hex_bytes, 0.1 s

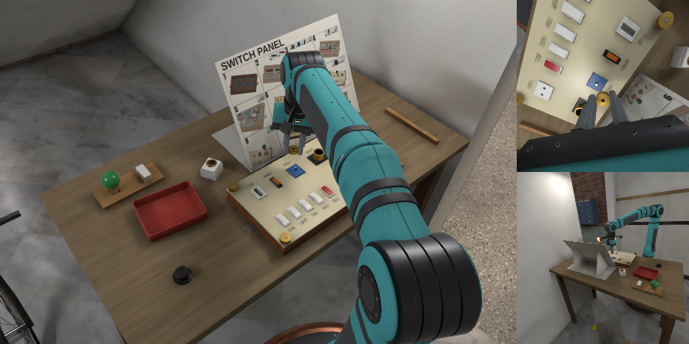R 100 762 809, -1 100 0, -99 -1 14, 24. Base. Camera 1710, 1 72 69, 100 -2 0

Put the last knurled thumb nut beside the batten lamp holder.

6F573E8127F4804759DDD800800800
